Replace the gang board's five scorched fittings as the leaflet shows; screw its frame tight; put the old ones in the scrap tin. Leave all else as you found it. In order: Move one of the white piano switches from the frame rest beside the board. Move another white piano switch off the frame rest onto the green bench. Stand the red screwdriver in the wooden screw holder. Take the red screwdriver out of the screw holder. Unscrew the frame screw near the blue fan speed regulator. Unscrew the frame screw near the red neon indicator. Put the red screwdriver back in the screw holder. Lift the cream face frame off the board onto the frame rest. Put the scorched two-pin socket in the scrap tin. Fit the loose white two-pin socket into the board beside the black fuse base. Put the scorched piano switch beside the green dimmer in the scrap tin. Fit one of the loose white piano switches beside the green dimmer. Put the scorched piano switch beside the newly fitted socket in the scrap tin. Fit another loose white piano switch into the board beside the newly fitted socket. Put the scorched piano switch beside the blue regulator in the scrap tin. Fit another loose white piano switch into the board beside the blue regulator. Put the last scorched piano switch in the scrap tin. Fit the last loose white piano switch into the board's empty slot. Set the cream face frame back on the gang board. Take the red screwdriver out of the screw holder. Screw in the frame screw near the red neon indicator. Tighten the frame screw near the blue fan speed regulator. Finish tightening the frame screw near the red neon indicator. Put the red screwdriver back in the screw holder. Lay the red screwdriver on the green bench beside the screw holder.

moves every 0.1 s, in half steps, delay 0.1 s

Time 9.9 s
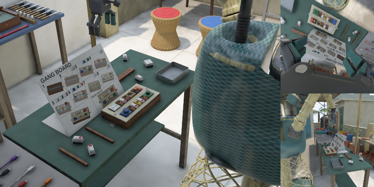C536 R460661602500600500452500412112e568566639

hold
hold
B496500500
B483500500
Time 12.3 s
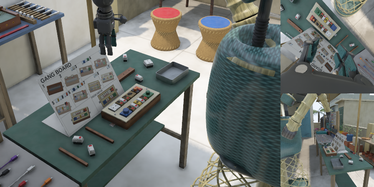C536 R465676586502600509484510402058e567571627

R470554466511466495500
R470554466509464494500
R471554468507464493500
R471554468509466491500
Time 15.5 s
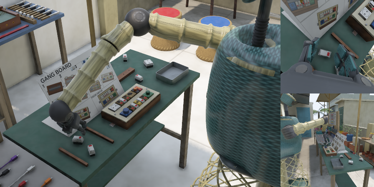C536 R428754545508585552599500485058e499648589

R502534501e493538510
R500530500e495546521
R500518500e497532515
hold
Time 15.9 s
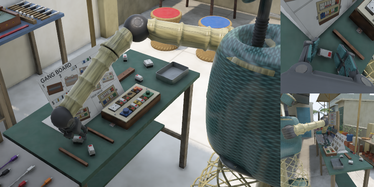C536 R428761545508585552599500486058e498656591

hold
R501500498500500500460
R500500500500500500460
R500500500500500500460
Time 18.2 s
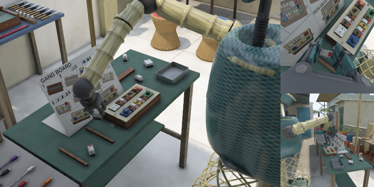C536 R452745571513586550597501474040e510636623

R573482581500514497500e551470577
R573484581501512498500e553474574
R573484581501512498500e559470573
R574482579501514498500e563474574
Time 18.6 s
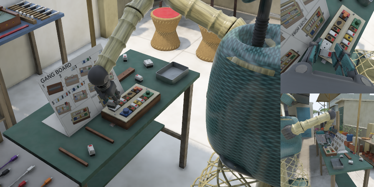C536 R468742588517586548594501465040e522629640

R572482578501514498500e566478573
R574486579500512497500e568480570
R574490579500512497500e571482570
R578492577501512498500e572484565
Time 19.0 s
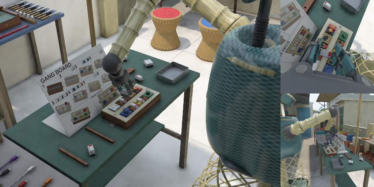C536 R484738605522586546590500457040e536624656

R580498574501512498500e574488562
R584504569501512498500e573492559
R587512564501512498500e571500555
R588524552503512500500e563506549
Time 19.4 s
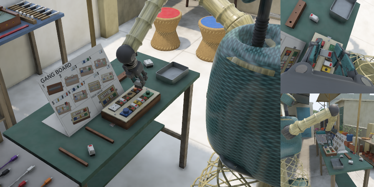C536 R501738621526586544586500449040e552621670

R589536543503512500500e555518546
R585546533501510498500
R576550524501508498500
R557546516501506498500
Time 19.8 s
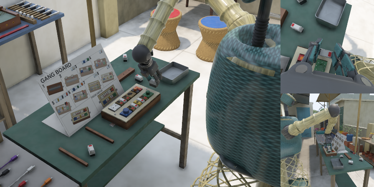C536 R520745631530585543582500442040e565624680

R539538510e510524517
R524534505500504500500e502528514
R513536502
R506538502
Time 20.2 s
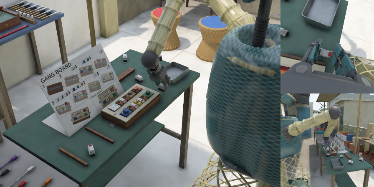C536 R530754633532585542580500440040e567629684

R500536500
R498522499
hold
R501498498
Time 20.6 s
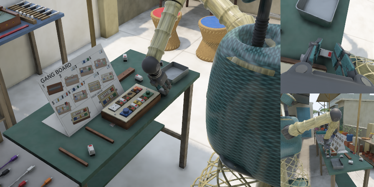C536 R531762634532585542579500439040e564633683

hold
hold
hold
R500500500500500500517
hold
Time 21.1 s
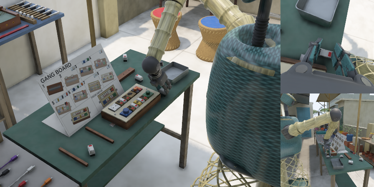C536 R531761633532585542579500439040e564633684

hold
hold
hold
hold
R500472497e513486502
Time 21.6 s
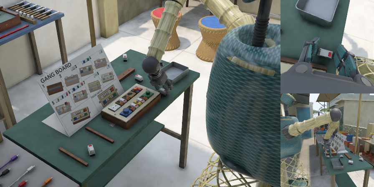C536 R531761634532585542579500439058e564633684

R496446492e522470501
R481442475498504503500e510468490
R467452457497506505500e489474480
R456462447497508508500e472482473
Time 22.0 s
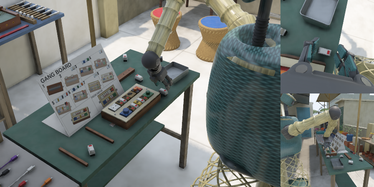C536 R529753631531586541579501438058e567628683

R455474442497508508500e464490475
R451482434496508509500e456496472
R444486424495510511500e450498467
R437490419492512511500e446502462
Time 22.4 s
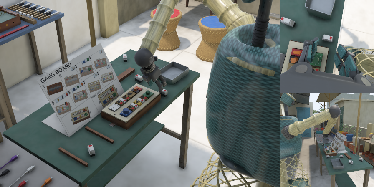C536 R519746618528589537575504434058e559625677

R435494415492512511500e444502458
R435496415492514511500e442506457
R435500412491514513500e443510455
R435504412491512513500e443514455
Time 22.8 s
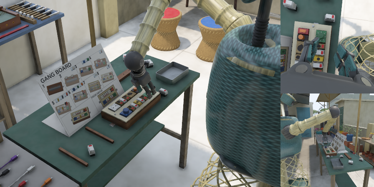C536 R505745600524592530568507427058e547626667

R433504414492512511500e445516454
R433504414492514511500e447516453
R435506415491514513500e450518453
R435506415491512513500e451518451
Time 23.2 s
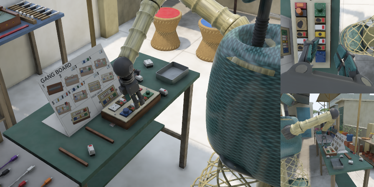C536 R491745582519596523559508420058e534629657

R433506414490512510500e452520449
R433506414490514510500e454522448
R433508414490514510500e456522447
R433506414489514512500e458522446
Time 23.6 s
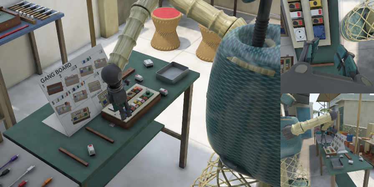C536 R476746563513598515551507414058e523633645

R433506414490514510500e460522445
R433506414490512510500e462524444
R434508417490512510500e464524443
R438508422490512510500e468524445
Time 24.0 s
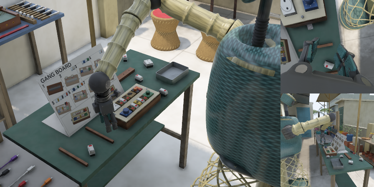C536 R462748544508599508541504409058e514638632

R445510429491512509500e471526450
R460518450493510507500e478526465
R475526470e485522477
R488520489498502503500e492514490
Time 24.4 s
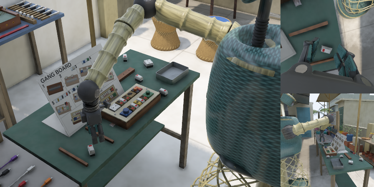C536 R451750529503600501533500406058e508644622

Re498504499
hold
hold
R500516500
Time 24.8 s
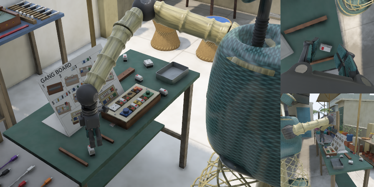C536 R449753528502600500532500405058e507645620

R499530502500498500500
R502536501e494524498
R502534501500498500500e494524498
R500534500e493522495
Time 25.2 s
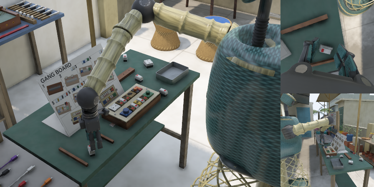C536 R449758528502600500533500406058e506648620

R500530500e495516497
R500518500e497510498
Re500504503
hold
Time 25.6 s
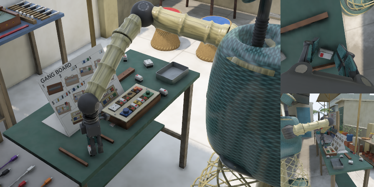C536 R449764528502600501534500406058e505652619

R501500498500500500460
R501500498500500500460
R500500500500500500460
R500500500500500500490
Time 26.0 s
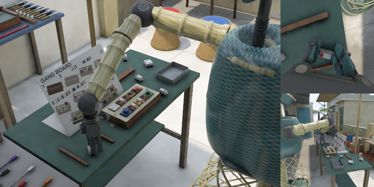C536 R449764528502600500534500406041e505652619

R500500500500500500490
R501500498500500500490
hold
R500500500
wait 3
R502472501
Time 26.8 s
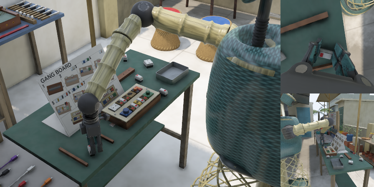C536 R449764528502600500534500406041e505652619

R504448508500502500500e512466514
R514444532502508501500e522462535
R523458561500512500500e531464556
R530470582500518500500e541464573
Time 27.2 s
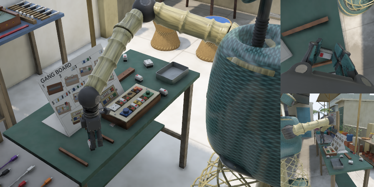C536 R451756531501600501531501405041e507646623

R536476594500522500500e548468581
R541480598500522500500e554470582
R540482599501522498500e557470579
R540484599500522497500e559472576
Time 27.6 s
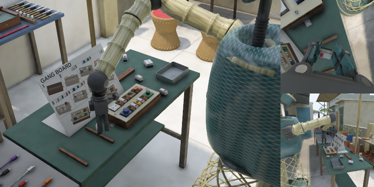C536 R458750550500600500517500401041e518639640

R540484599501522498500e563476577
R542482600501522498500e567478574
R540482599501522498500e569478568
R540482599501522498500e573478566
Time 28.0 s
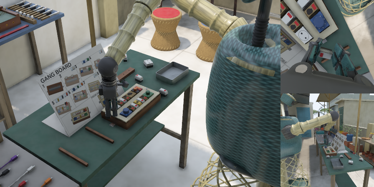C536 R467746572501600500500500400041e532633657

R539484598501522498500e576484566
R540482599500522500500e580486564
R540484599500522500500e582488560
R540484599501524498500e585490557
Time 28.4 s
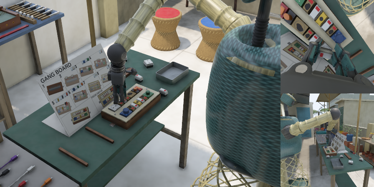C536 R476743594501600499484500401041e549630672

R542488596501524498500e585496553
R545492596501522498500e586500551
R550496596501522498500e589502548
R554504594501522498500e590506546
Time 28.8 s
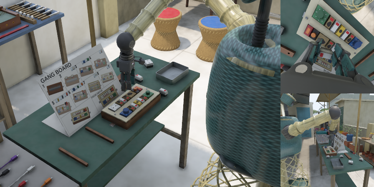C536 R486740615501600499467499406041e568629684

R557512589502522501500e590512542
R564524579502522501500e588514538
R568534570501520498500e581524535
R568544560501518498500e573530532
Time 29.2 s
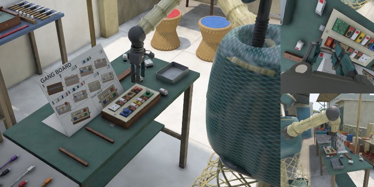C536 R499743635500600499451499413041e589631693

R562552551501516498500e564534528
R550546537501512498500e546526518
R534538524501508498500
R518534513500504500500
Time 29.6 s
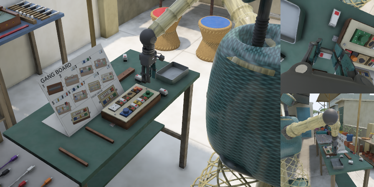C536 R512753646501600499441500419041e603638699

R510536507500502500500
R505538503500502500500
R502536501e486520502
R500522500
